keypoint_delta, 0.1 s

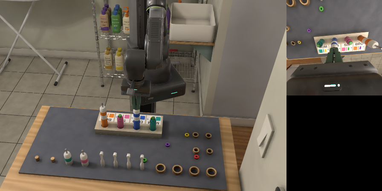R -32 861 933, 0 100 0, -99 0 10, 5. Base. Camera 1026, 0 65 76, 100 0 0

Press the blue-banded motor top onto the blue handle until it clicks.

R500498500496500501505500500 B500500500
